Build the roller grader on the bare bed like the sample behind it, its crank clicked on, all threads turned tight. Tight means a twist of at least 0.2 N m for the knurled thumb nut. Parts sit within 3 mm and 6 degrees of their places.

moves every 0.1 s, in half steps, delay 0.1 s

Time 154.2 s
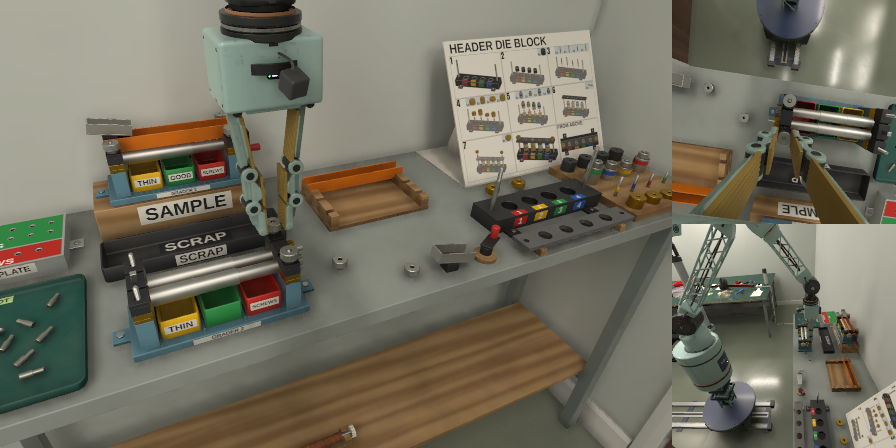C534 R480586387500600500409500458024e518413319

R499502502500500500510
R499502502500500500504
hold
hold
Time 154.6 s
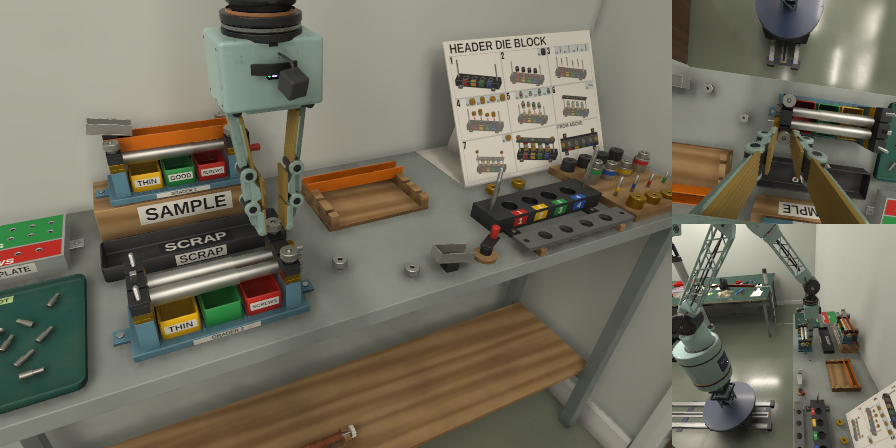C534 R480586387500600500409500459029e518413319

hold
hold
R509500482
R517500472
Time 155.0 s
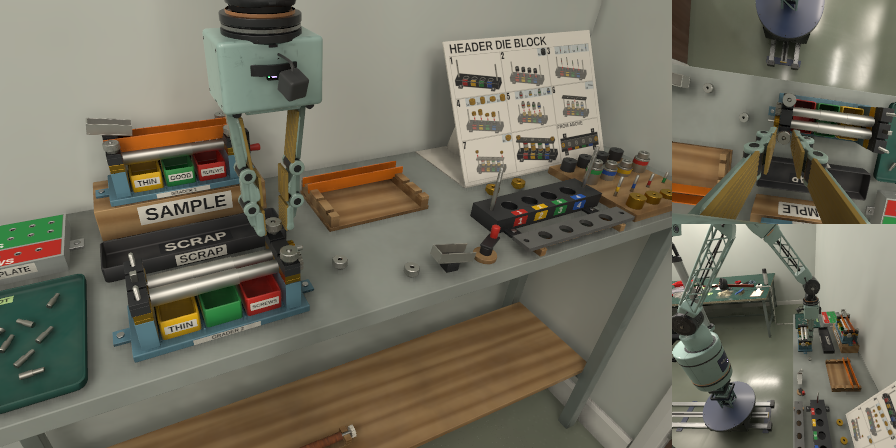C534 R480586386500600500409500459028e518413319

R503498512
R481500559
R472502552
R480502510
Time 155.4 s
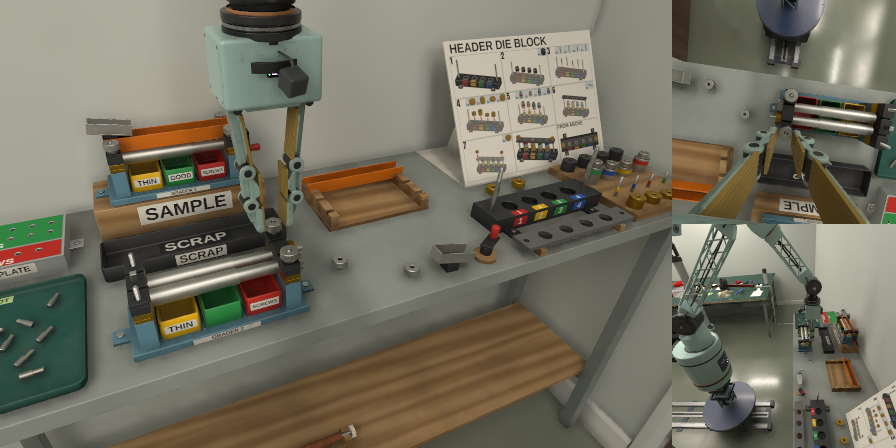C534 R479586390500600499409500458028e518414320

R502500458
R525500433
R528498448
R521500493
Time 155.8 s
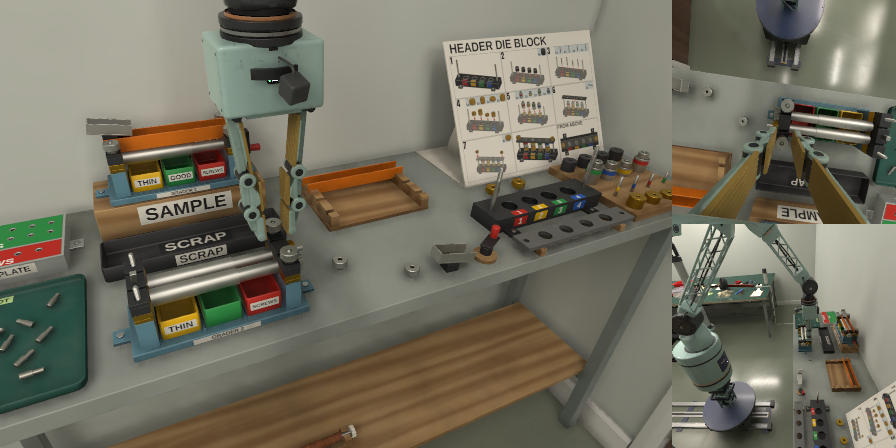C534 R482586383500600501409501458028e518412318

R498500542
R475500567
R470502551
R480502510
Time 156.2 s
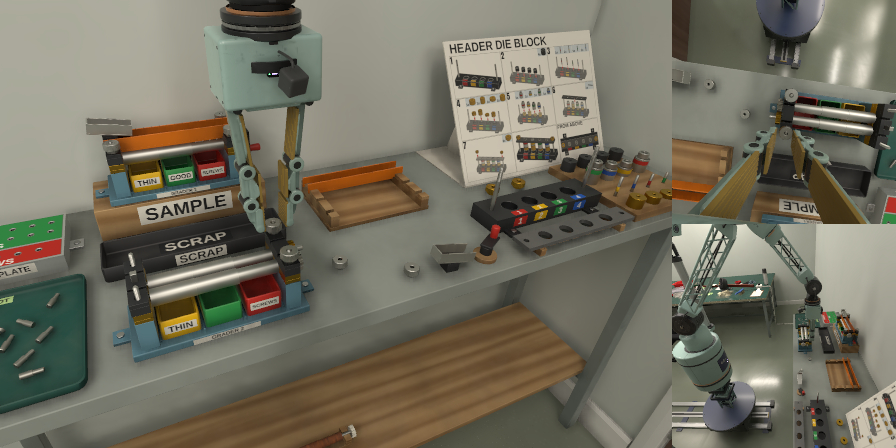C534 R479586390500600499409500458028e518414320

R502500458
R525498433
R528498448
R519498492
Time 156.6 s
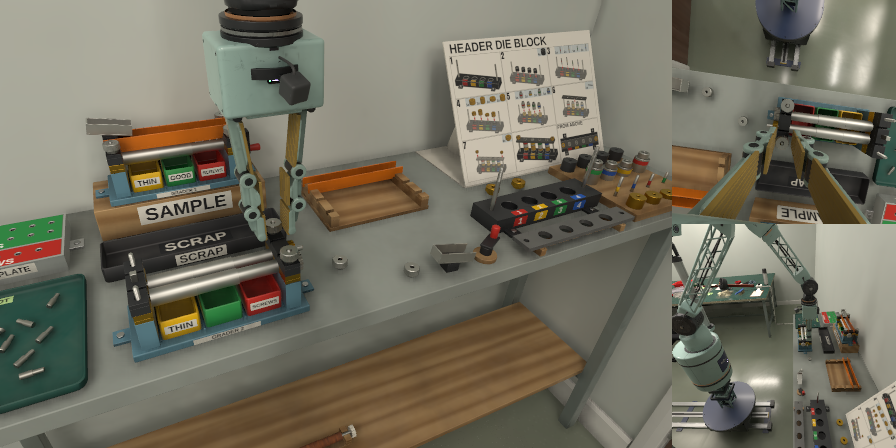C534 R482586383500600501409500458028e518412318

R498500542
R475500567
R470502551
R479502507
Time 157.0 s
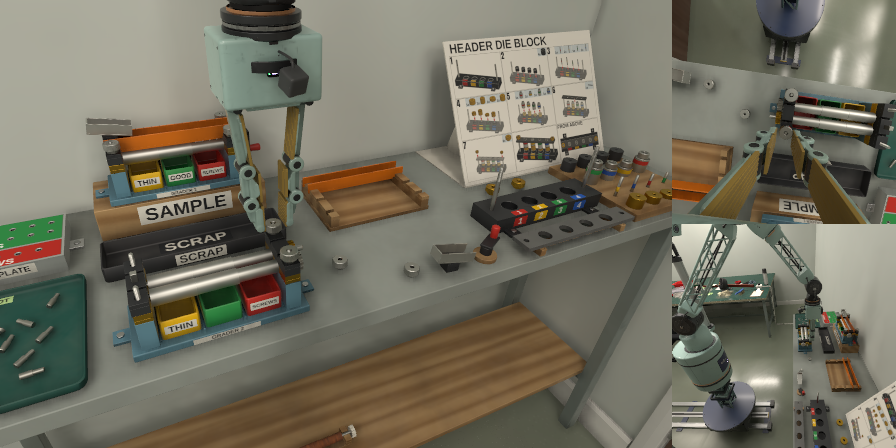C534 R479586391500600499409499458028e518414320

R502500458
R525500433
R528498448
R520498490
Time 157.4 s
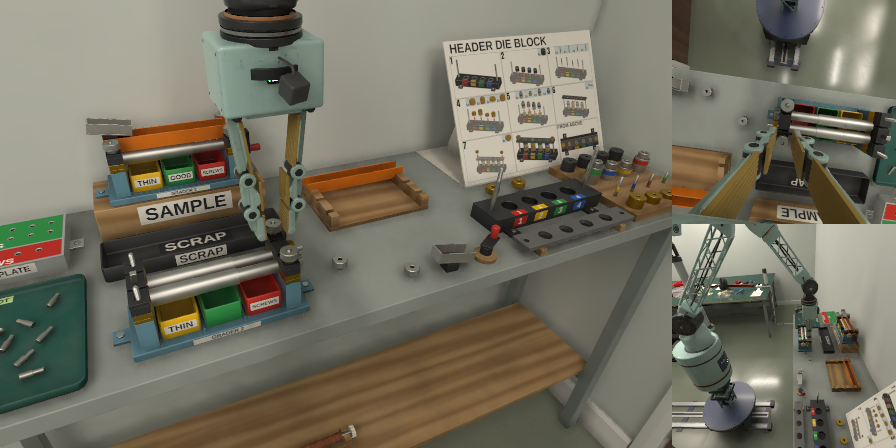C534 R482587383500600501409500458028e518412318

R498500542
R475500567
R470502551
R479502507
